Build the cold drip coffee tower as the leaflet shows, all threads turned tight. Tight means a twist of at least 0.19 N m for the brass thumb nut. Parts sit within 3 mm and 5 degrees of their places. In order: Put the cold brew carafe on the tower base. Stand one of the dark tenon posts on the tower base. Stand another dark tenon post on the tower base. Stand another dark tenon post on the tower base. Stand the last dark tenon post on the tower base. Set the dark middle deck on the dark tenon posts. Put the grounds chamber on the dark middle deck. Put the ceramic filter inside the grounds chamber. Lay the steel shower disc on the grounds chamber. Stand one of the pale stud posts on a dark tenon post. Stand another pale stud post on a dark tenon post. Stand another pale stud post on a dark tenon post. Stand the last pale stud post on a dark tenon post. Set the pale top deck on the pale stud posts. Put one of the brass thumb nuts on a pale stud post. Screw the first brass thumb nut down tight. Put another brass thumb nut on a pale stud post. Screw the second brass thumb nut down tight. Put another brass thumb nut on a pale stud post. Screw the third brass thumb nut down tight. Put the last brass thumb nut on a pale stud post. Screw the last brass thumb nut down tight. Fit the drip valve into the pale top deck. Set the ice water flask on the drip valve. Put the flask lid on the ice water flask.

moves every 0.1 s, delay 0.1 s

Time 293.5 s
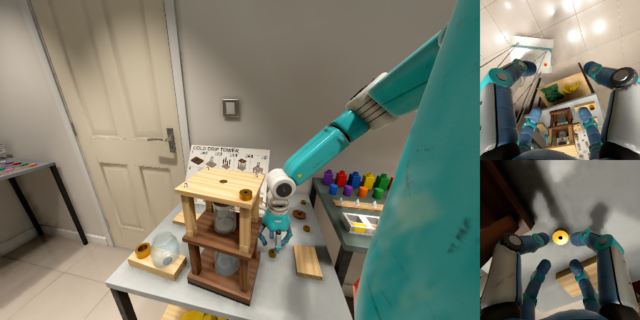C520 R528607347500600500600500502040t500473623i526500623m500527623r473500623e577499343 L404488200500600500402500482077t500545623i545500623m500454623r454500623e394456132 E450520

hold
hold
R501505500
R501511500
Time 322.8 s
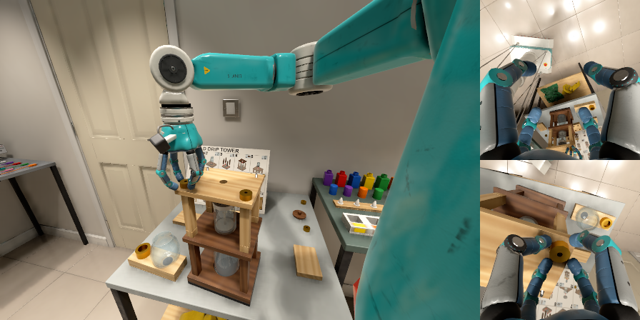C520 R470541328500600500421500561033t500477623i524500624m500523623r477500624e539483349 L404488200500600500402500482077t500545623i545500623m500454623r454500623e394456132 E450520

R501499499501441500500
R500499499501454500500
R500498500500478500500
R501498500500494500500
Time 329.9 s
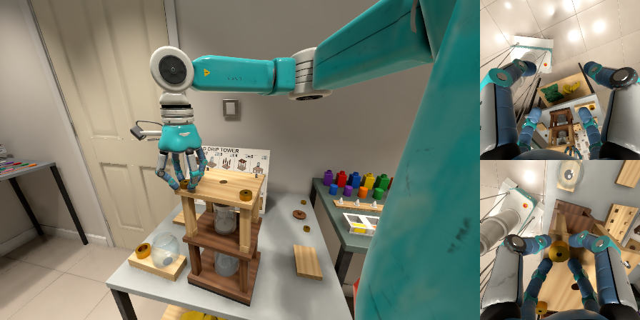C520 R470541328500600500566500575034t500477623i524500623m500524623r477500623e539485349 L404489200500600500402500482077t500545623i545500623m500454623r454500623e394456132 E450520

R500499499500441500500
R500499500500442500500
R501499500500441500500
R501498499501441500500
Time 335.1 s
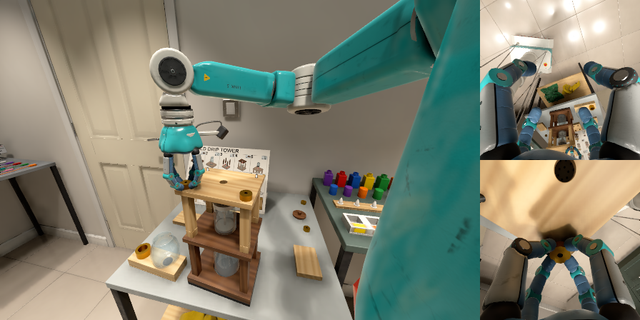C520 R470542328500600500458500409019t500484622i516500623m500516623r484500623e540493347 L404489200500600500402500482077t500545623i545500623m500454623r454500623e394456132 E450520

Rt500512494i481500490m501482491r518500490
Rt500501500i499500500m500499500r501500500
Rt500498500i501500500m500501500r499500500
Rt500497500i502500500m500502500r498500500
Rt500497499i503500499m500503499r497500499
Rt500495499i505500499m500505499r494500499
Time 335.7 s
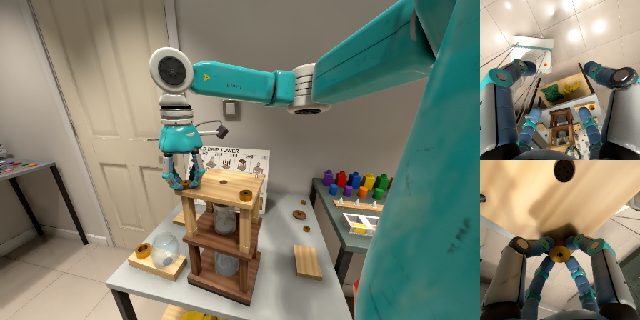C520 R470541328500600500458500409024t500481623i519500624m500519623r481500624e539493347 L404489200500600500402500482077t500545623i545500623m500454623r454500623e394456132 E450520

Rt500496500m500505500
Ri504500500r496500500
R500499500500487500500
R500499500500464500500
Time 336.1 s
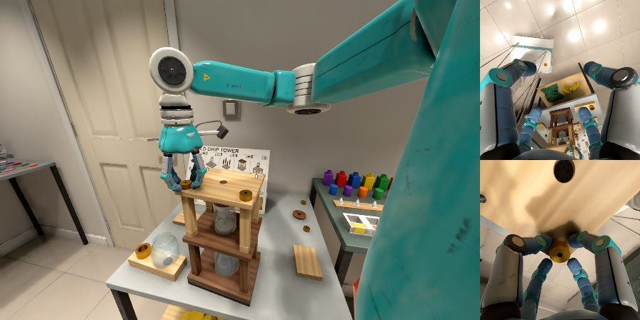C520 R470541328500600500460500408033t500477623i523500623m500523623r476500623e539493347 L404489200500600500402500482077t500545623i545500623m500454623r454500623e394456132 E450520

R501498500500447500500
R501498500500442500500
R501499499501441500500
R501499499501441500500
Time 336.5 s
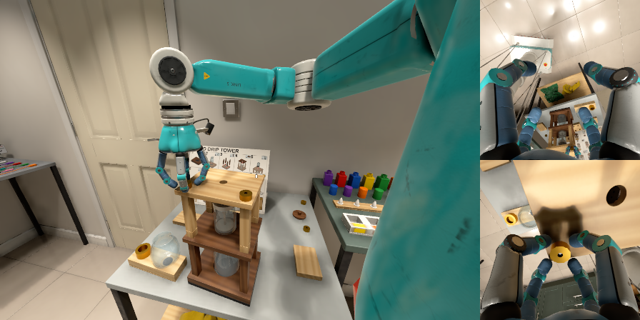C520 R470542328500600500534500406034t500477623i524500623m500524623r476500623e540491348 L404489200500600500402500482077t500545623i545500623m500454623r454500623e394456132 E450520

R501498499500442500500
R500498500500441500500
R500499500500442501500
R501499499501442500500
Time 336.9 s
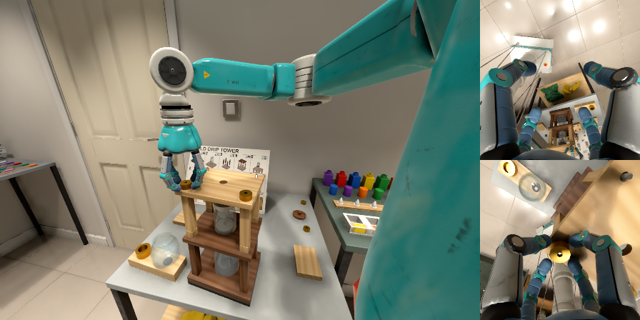C520 R470541328500600500594500466034t500477623i524500623m500524623r476500623e539489348 L404489200500600500402500482077t500545623i545500623m500454623r454500623e394456132 E450520

R501499499501441500500
R500498500500441500500
R501499500500441500500
R501499500501441500500
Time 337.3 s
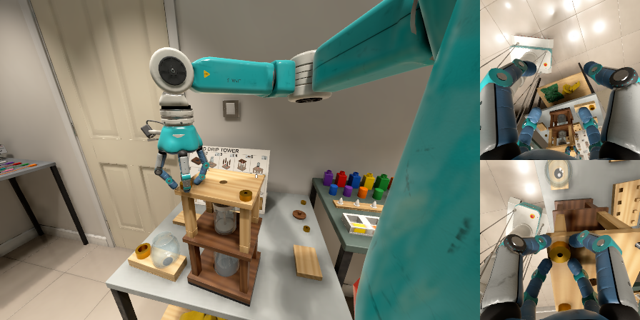C520 R470541328500600500587500549034t500477623i524500623m500524623r476500623e539487349 L404489200500600500402500482077t500545623i545500623m500454623r454500623e394456132 E450520

R501498500501441500500
R500498499500441500500
R500499499500441500500
R501499500500441500500
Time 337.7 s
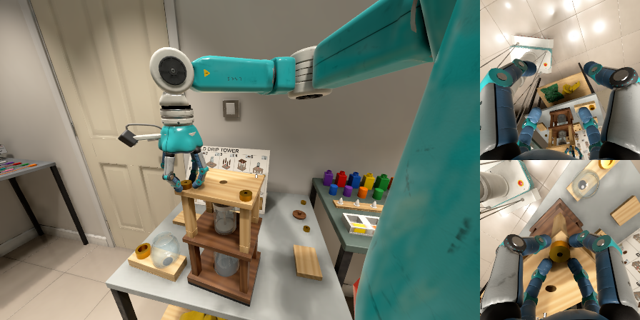C520 R470541328500600500518500598034t500477623i524500623m500524623r476500623e539485349 L404489200500600500402500482077t500545623i545500623m500454623r454500623e394456132 E450520

R501499500501441500500
R501499499501441500500
R500498499500441500500
R500498499500441500500
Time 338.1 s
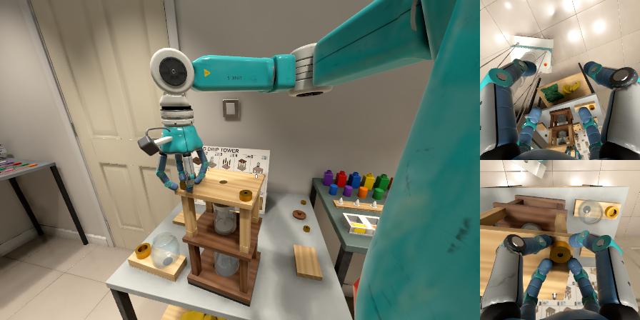C520 R470542328500600500436500577034t500477623i524500623m500524623r476500623e539483349 L404489200500600500402500482077t500545623i545500623m500454623r454500623e394456132 E450520

R501499500501442500500
R501499500501441500500
R501499500500454500500
R501498500500478500500
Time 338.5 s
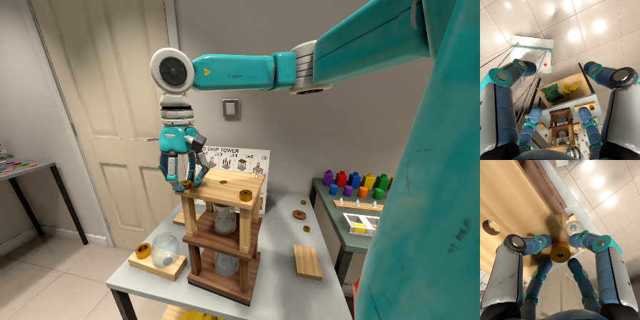C520 R470542328500600500400500503034t500477623i524500623m500524623r476500623e539482349 L404489200500600500402500482077t500545623i545500623m500454623r454500623e394456132 E450520

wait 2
R500499499500500500500
hold
Rt500504500i496500500m500495500r504500500
hold
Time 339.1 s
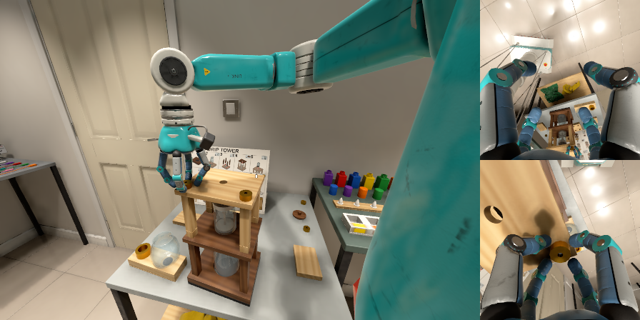C520 R470542328500600500400500492034t500477623i524500623m500524623r476500623e539482349 L404489200500600500402500482077t500545623i545500623m500454623r454500623e394456132 E450520

Rt500504500i496500500m500495500r504500500
Rt500504500i496500500m500495500r504500500
Rt500504500i496500500m500495500r504500500
Rt500504500i496500500m500495500r504500500
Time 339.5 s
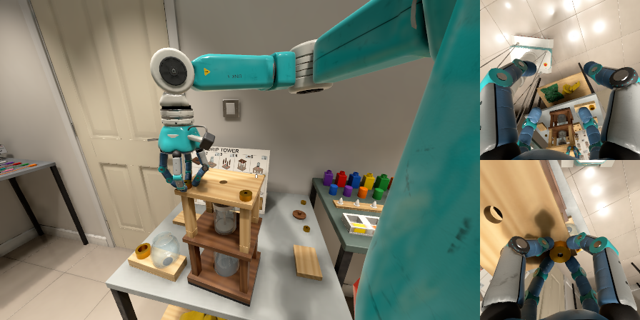C520 R470542328500600500400500492024t500481623i520500623m500519623r480500623e539482349 L404489200500600500402500482077t500545623i545500623m500454623r454500623e394456132 E450520

Rt500499500i498500500m500500499r505500500
Rt500507497i491500496m500489495r509500496
Rt500520488i473500483m500471481r526500483
Rt500530479i461500467m500459466r538500467
R501498499500513500500t500531475i459500462m500458460r540500462
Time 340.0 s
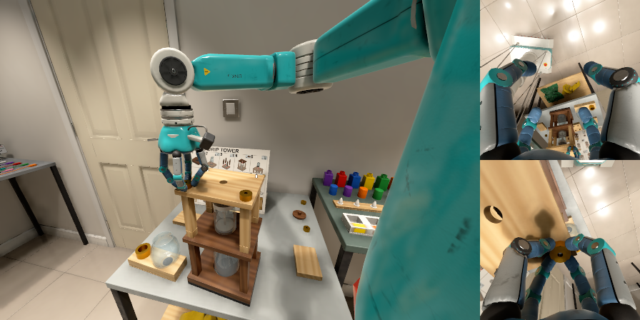C520 R470542328500600500400500492020t500483623i517500623m500517623r484500623e539482349 L404489200500600500402500482077t500545623i545500623m500454623r454500623e394456132 E450520

R501498499500536500500t500531476i460500463r539500464
R500498500500552500500t500530477
R500498500500558500500e499500500
R501498499500559500500m500459461
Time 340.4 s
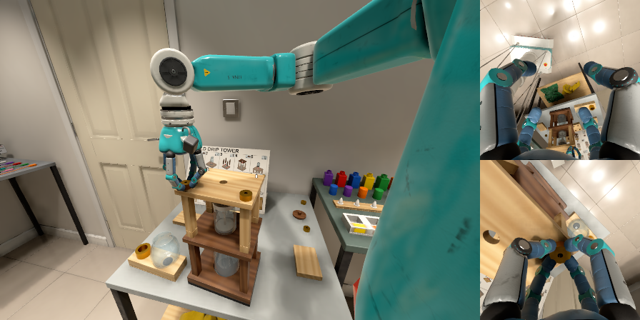C520 R470542328500600500407500536018t500484622i516500622m500516623r485500622e539483349 L404489200500600500402500482077t500545623i545500623m500454623r454500623e394456132 E450520

R501498499499559501500
R501498499499559501500
R501498500499559500500
R500498499499559500500
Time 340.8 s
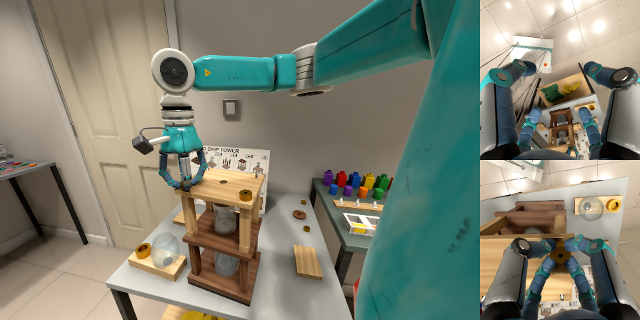C520 R471542328500600500468500595018t500484622i516500622m500516623r485500622e540483349 L404489200500600500402500482077t500545623i545500623m500454623r454500623e394456132 E450520

R500498499500559500500
R501498499500558500500
R501498499499558500500
R500498499499559500500
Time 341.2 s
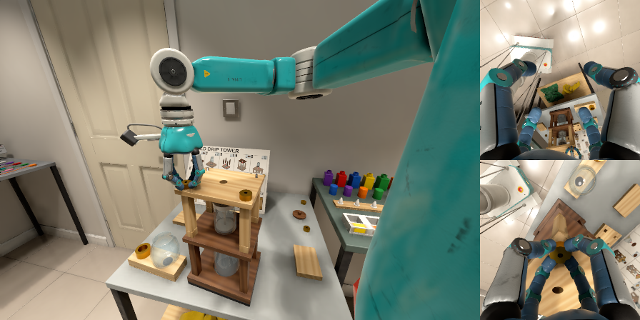C520 R470542328500600500551500586018t500484622i516500622m500516623r485500622e539485349 L404489200500600500402500482077t500545623i545500623m500454623r454500623e394456132 E450520

R500498500500559500500
R501498500500533500500
R501497499500487501500
R501497499501454501500
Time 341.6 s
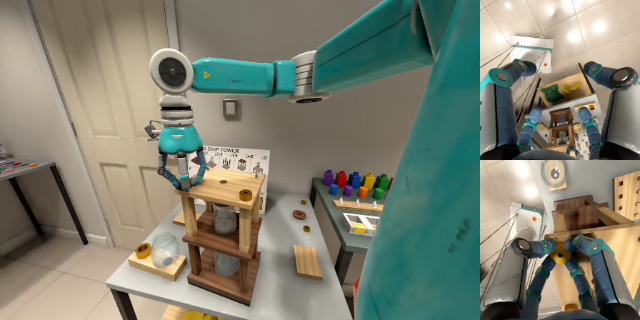C520 R470542328500600500595500530018t500484622i516500622m500516623r485500622e539487349 L404489200500600500402500482077t500545623i545500623m500454623r454500623e394456132 E450520

R501497499501442500500
R500497500501454500500
R500498500500478500500
R501499500
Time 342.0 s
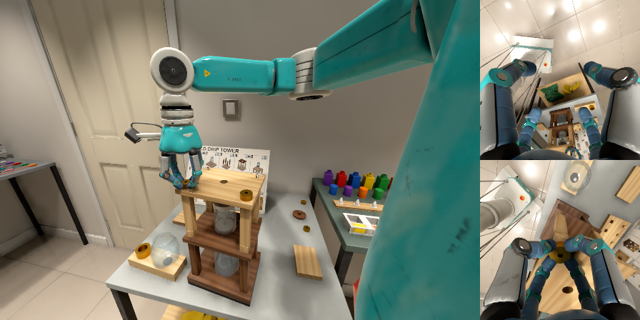C520 R470542328500600500554500584018t500484622i516500622m500516623r485500622e540485349 L404489200500600500402500482077t500545623i545500623m500454623r454500623e394456132 E450520

R501502499500499500500
R500503499
R500502499
R501503500500513500500
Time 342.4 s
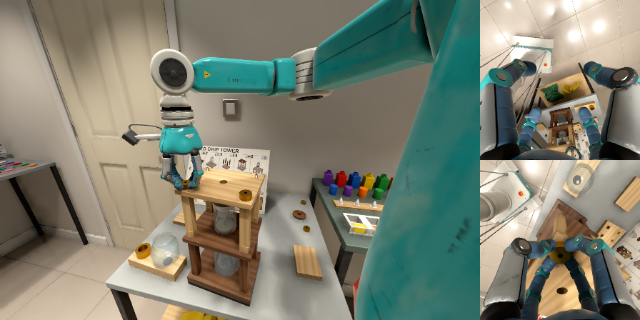C520 R470542328500600500549500587018t500484622i516500622m500516622r485500622e539486349 L404489200500600500402500482077t500545623i545500623m500454623r454500623e394456132 E450520

R501503500499536500500
R501502500499553500500
R501502500499559500500
R501503500499560500500
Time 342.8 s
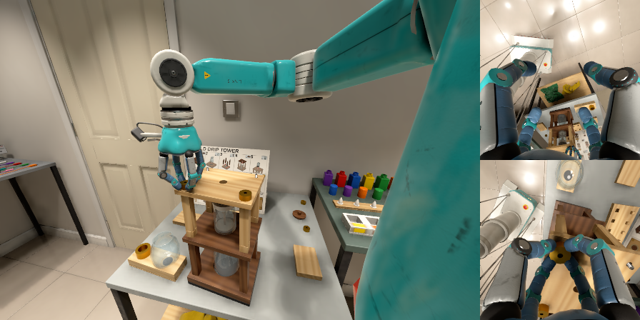C520 R470542328500600500582500557018t500484622i516500622m500516622r485500622e539487349 L404489200500600500402500482077t500545623i545500623m500454623r454500623e393456132 E450520

R501503499499560500500
R501502499499560500500e499504499
R501502500499560500500
R501503500499560500500
